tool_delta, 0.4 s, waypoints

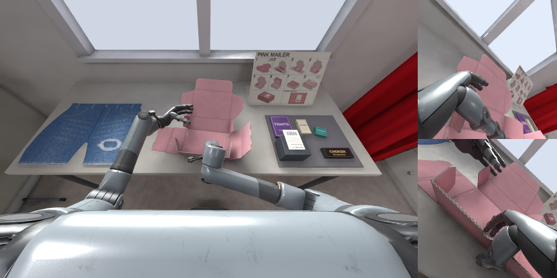R 0 647 301, -1 100 -7, -1 7 100, 53, tips 16 12 123, 27 82 125, 6 81 124, -16 81 121. L -100 549 491, 99 13 -4, -2 -14 -99, 96, tips 17 13 122, 29 -106 123, 6 -107 125, -18 -107 121. Base. Camera 668, 0 85 53, 100 0 0

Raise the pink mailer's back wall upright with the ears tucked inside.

R499499513505499500503t500500501i500500499m500506502r500500500 L498504499500500500500t500500501i500500501m500501500r500500500 B500500500
